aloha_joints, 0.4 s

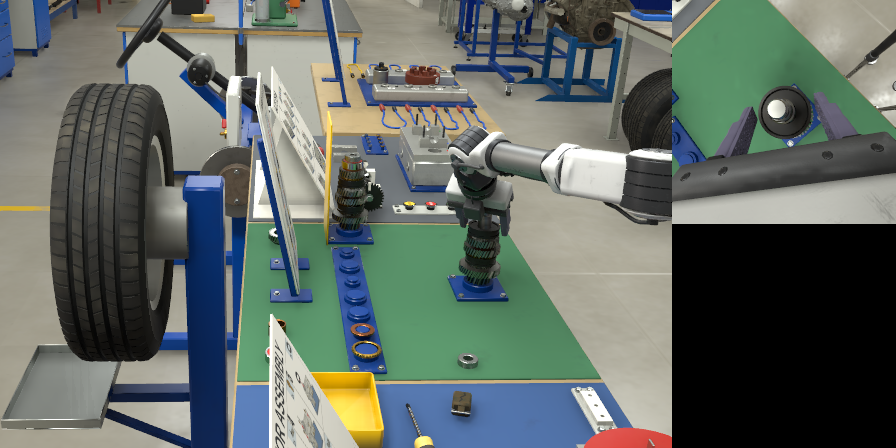R joints -48 100 95 115 51 63 65, 615 -178 140, -29 -50 -82, -86 51 0, 70. Torso joints 687. Base. Camera 1024 1284 748, -8 -92 -38, -100 7 4
[-0.846, 1.750, 1.665, 2.008, 0.884, 1.097, 1.140, 0.64, 0.687, 0.000, 0.000, 0.000]

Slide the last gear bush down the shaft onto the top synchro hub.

[-0.901, 1.752, 1.646, 1.951, 0.862, 1.141, 1.164, 0.64, 0.687, 0.000, 0.000, 0.000]
